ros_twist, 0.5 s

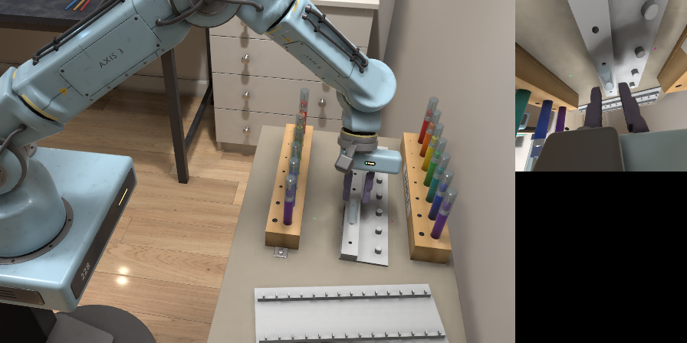R 619 153 60, -1 -37 -93, 100 -4 1, 23. Camera 546 -500 684, -11 74 -67, 99 15 1

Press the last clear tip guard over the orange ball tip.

twist: {linear: {x: -0.002, y: -0.002, z: -0.040}, angular: {x: 0.00, y: 0.00, z: 0.00}}
gripper: {position: 0.023}
